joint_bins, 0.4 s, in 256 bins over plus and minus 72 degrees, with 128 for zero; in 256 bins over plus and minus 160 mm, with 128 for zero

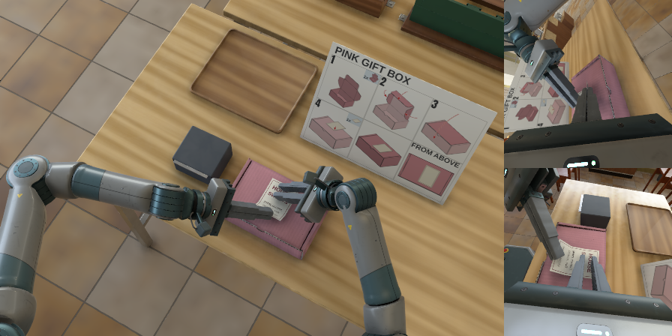R joints 65 29 -51 84 -87 80 -42, 695 -60 98, 3 67 -74, 100 -4 0, 16. L joints 69 35 -76 119 -131 46 -21, 623 -52 112, 45 -73 -52, -74 3 -67, 0. Torso joints 610. Base. Camera 200 -267 1486, 34 20 -92, 45 -89 -3

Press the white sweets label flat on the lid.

128 128 128 128 128 128 128 32 128 128 128 128 127 128 128 40 128 128 128 128
